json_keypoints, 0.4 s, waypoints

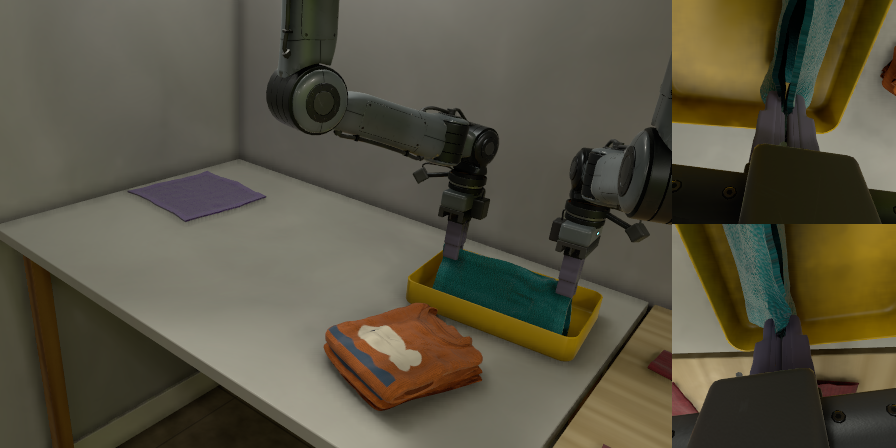R 310 -116 99, -10 0 -100, 100 -1 -10, 5. L 311 99 99, -10 0 -99, -99 0 10, 6. Base. Camera -715 -302 612, 77 50 -40, 57 -82 6
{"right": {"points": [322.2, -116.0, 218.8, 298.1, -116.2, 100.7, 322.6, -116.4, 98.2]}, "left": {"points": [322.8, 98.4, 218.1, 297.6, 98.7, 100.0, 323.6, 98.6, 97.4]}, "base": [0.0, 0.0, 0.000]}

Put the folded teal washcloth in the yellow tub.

{"right": {"points": [364.1, -115.2, 188.3, 328.5, -115.1, 73.3, 348.1, -115.2, 69.0]}, "left": {"points": [364.8, 97.7, 187.7, 325.4, 97.8, 73.5, 351.9, 97.7, 67.6]}, "base": [0.0, 0.1, 0.000]}
